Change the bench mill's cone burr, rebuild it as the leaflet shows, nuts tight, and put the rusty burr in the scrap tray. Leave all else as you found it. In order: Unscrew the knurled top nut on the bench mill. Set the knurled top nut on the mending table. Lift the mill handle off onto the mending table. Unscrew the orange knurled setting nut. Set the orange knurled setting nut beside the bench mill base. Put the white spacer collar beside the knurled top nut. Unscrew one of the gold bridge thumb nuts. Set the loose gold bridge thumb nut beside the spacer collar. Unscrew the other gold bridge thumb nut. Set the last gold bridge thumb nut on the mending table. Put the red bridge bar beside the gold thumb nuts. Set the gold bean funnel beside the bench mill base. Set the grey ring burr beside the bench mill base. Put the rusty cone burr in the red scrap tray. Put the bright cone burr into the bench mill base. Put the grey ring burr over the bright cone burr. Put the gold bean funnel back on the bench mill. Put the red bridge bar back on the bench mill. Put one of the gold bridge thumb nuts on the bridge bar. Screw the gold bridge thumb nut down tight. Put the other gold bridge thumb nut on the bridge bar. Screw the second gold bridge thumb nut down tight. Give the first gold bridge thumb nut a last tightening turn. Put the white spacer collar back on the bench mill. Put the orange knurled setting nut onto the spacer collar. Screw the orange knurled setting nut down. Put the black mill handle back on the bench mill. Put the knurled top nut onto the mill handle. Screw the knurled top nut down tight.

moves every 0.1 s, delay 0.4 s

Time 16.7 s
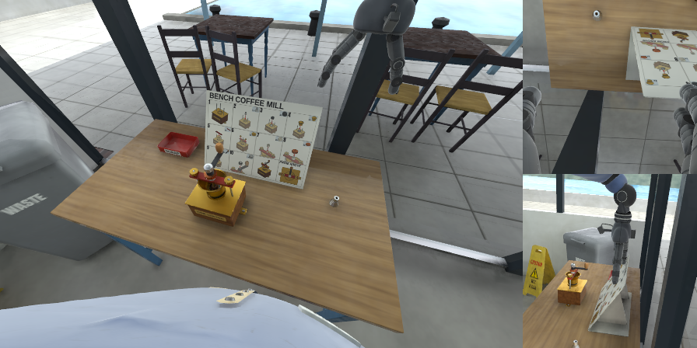C551 R564558377500600500404500530153t500408677i515590678m485590678e627455288

R499499499
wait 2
R498499499
Re502499503
Re503497504
hold
Re504498504
Re504497505
Re504495506
Re504496506
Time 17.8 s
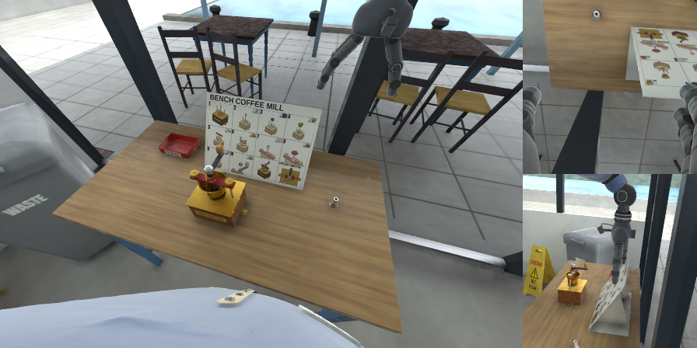C551 R564561377500600500404501529153t500408677i515590678m485590678e628456289

Re505495506
Re505494506
Re505494507
Re505493507
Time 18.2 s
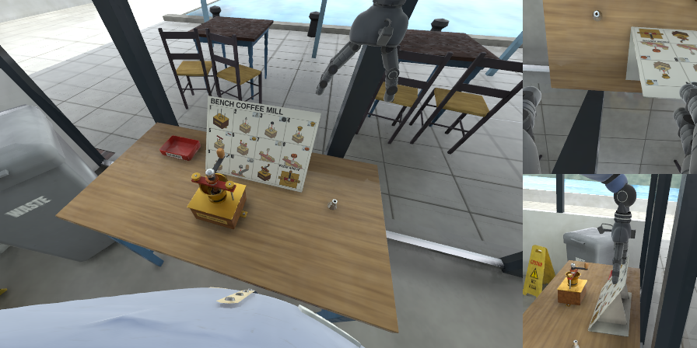C551 R564565377501600500404501530153t500408677i515590678m485590678e629458290

Re505493508
Re505492508
R498499499e505492508
Re505492508
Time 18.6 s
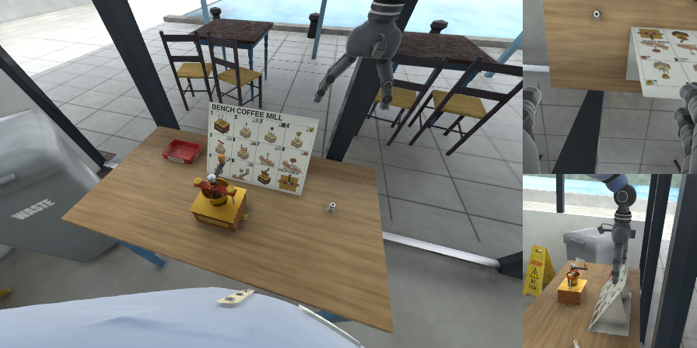C551 R564571377501600500404501529153t500408677i515590678m485590678e630461292

Re505492509
Re505491509
Re505491509
Re505492509
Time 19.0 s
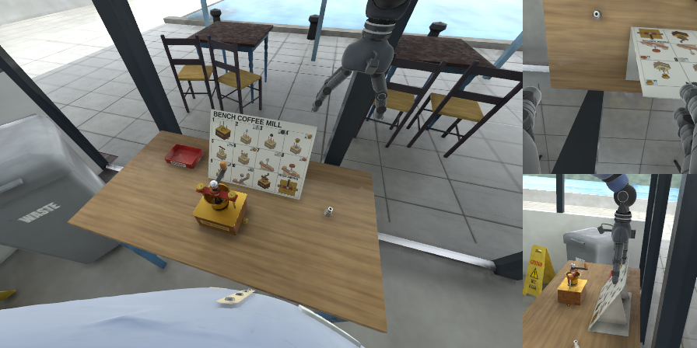C551 R564579377501600500404501529153t500408677i515590678m485590678e631465295

Re505492509
Re505492509
Re504492509
Re504492509
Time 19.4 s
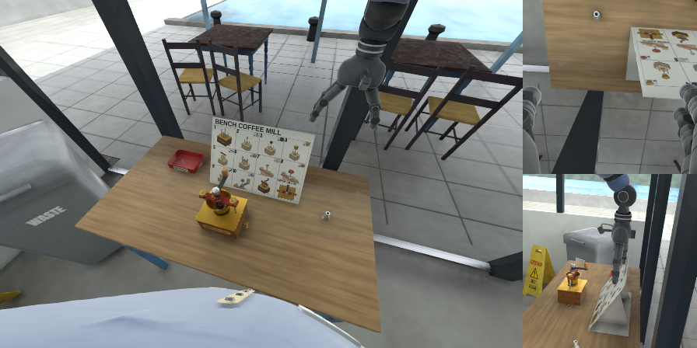C551 R564588377501600500404501529153t500408677i515590678m485590678e633469299

R498499499e504492509
Re503492509
Re503492508
Re503493508
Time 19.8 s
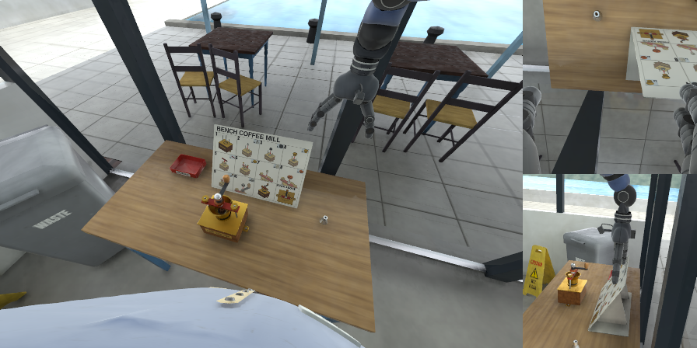C551 R564597377501600499404501529153t500408677i515590678m485590678e634474302

Re503493508
Re503493508
Re503493508
Re503493508
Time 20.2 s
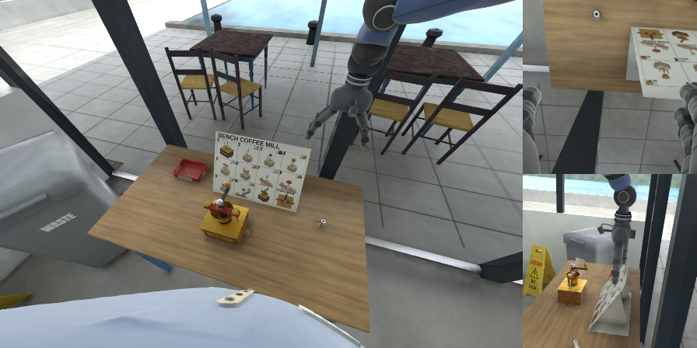C551 R564606377501600499404501529153t500408677i515590678m485590678e635478306

Re503493508
Re503493508
Re502493508
Re502493508
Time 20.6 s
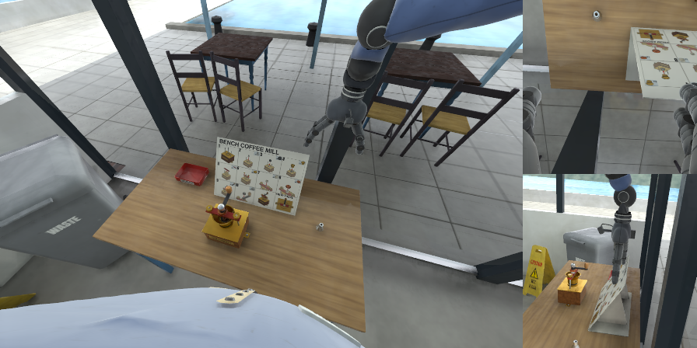C551 R563614377501600500404501529153t500408677i515590678m485590678e635483309

Re502494508
Re502494508
Re502494508
Re502494508
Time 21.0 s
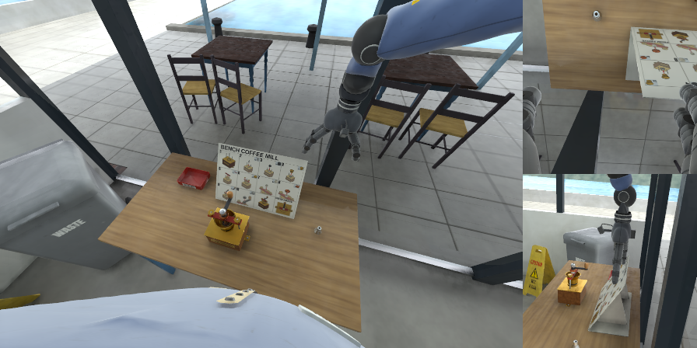C551 R563623377501600499404501529153t500408677i515590678m485590678e635488312

Re502494508
Re501493508
Re501494507
Re501496506
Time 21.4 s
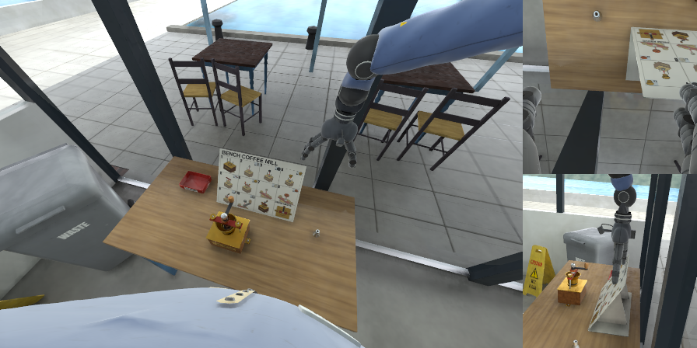C551 R564632377501600499404501529153t500408677i515590678m485590678e635493315

Re502497505
R498498499e501497504
Re501497504
Re501498503
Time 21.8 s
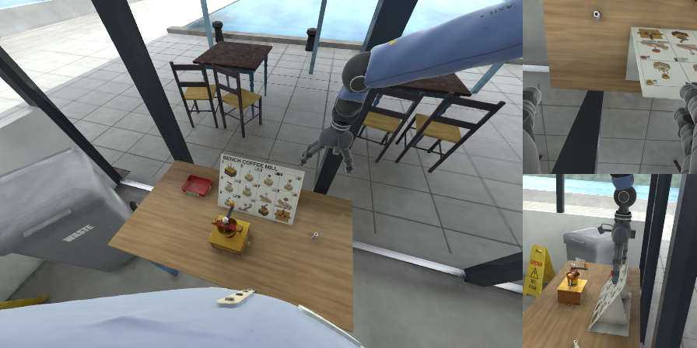C551 R563641377501600499404501529153t500408677i515590678m485590678e635498319

Re502498503
R499498499
Re502499502
hold
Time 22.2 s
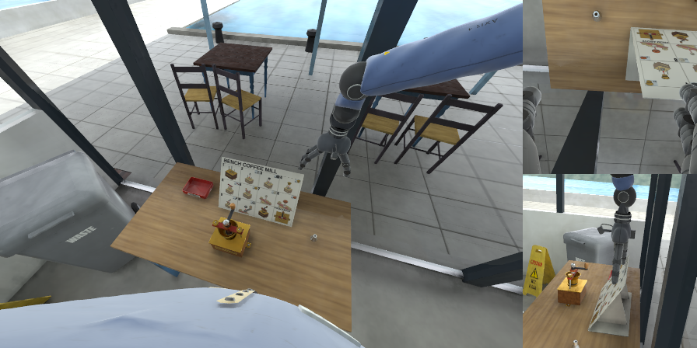C551 R563646377501600500404501529153t500408677i515590678m485590678e635502321

hold
hold
hold
hold
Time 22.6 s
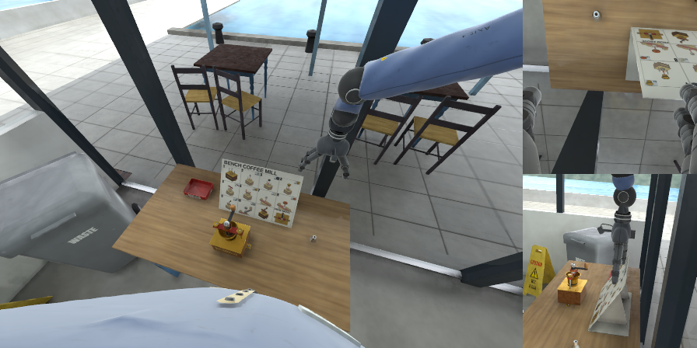C551 R563649377501600500404501529153t500408677i515590678m485590678e635504322

hold
B500500507
B500500520
B500500535
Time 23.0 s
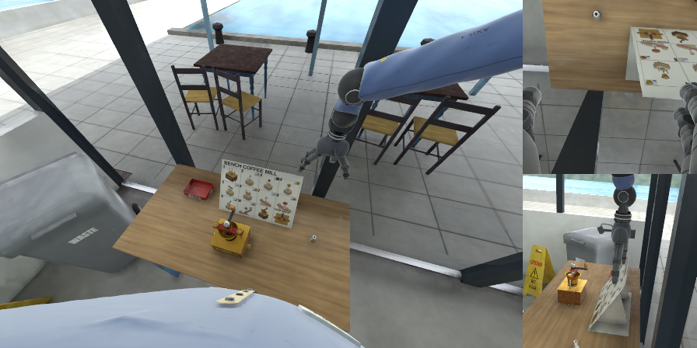C551 R563649377501600500404501529153t500408677i515590678m485590678e635503322

B500500548
B500500559
B500500568
B500500574
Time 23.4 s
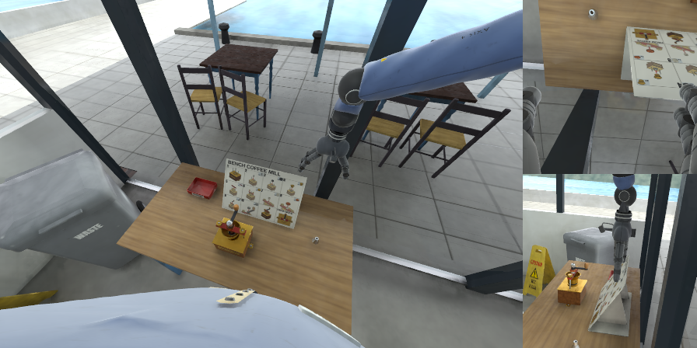C551 R563649377500600500404500529153t500408677i515590678m485590678e636503320

B500500576
B500500574
B500500568
B500500559
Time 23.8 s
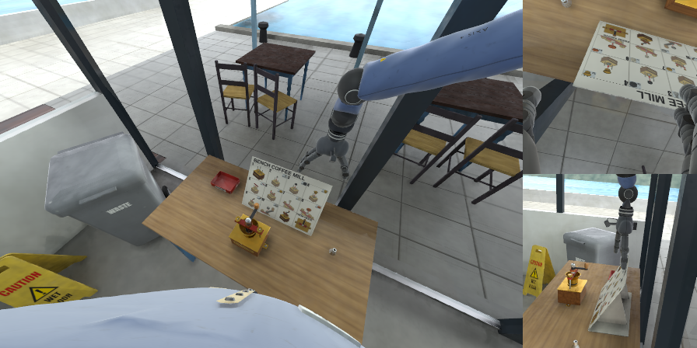C551 R563649377501600500404501529153t500408677i515590678m485590678e637503318

B500500548
B500500534
B500500518
hold
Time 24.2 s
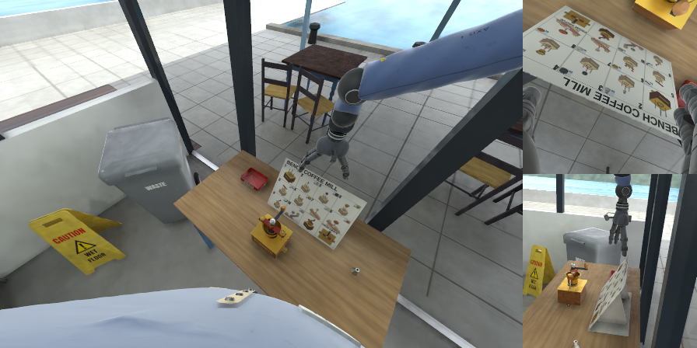C551 R563649377501600500404501529153t500408677i515590678m485590678e637503318

hold
hold
hold
R498499500 B500500500
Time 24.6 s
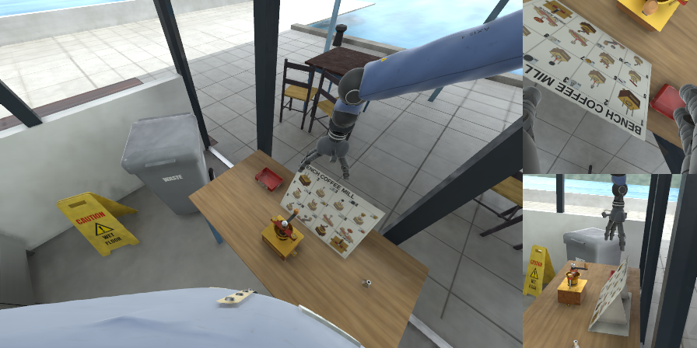C551 R564649376501600500404501529153t500408677i515590678m485590678e636503321

hold
hold
hold
hold
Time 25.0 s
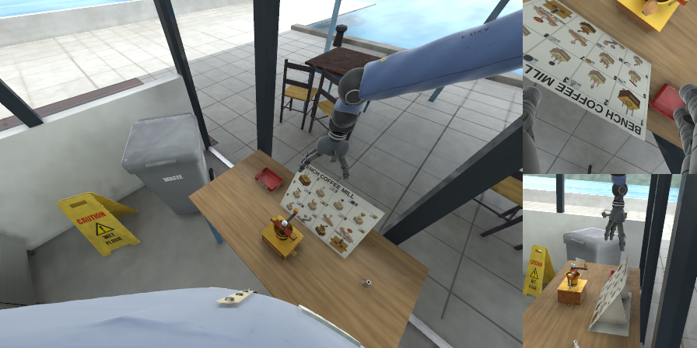C551 R563649377501600500404501529153t500408677i515590678m485590678e635503322

hold
hold
hold
hold
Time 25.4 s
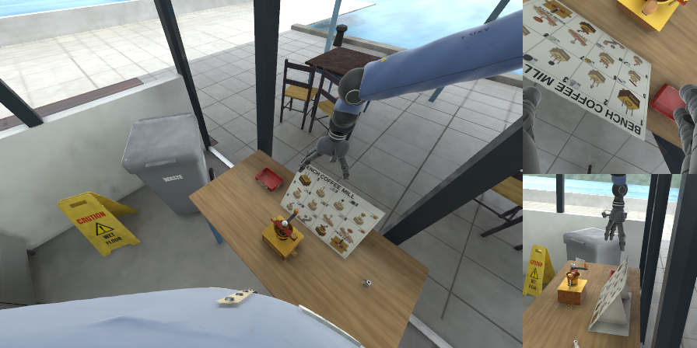C551 R564649377501600500404501529153t500408677i515590678m485590678e635503322

R497498498t500501500i500499500m500499500
R491496492500501500500t500509500i500491500m500491500
R483495485500503501500t500512500i500488500m500488500
R471497474500503501500t500511499i500489499m500489499
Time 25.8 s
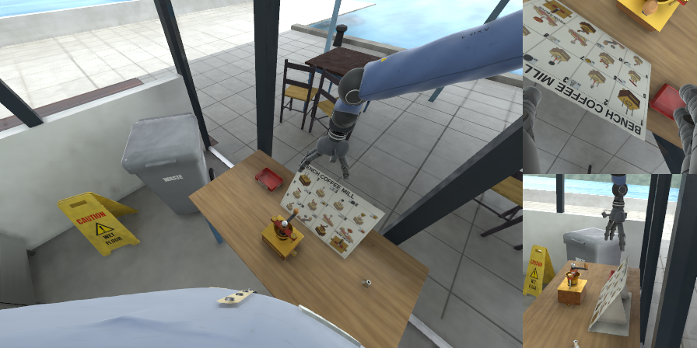C551 R564649377501600500404501529153t500408677i515590678m485590678e635503322

R462500466500504500500t500508499i500490499m500490499e487501510
R456503461500504500500t500506500i500489500m500489500e481502514
R454505460500503500500t500506500i500488500m500488500e479505517
R455508459500503500500t500507500i500488500m500488500e478510519
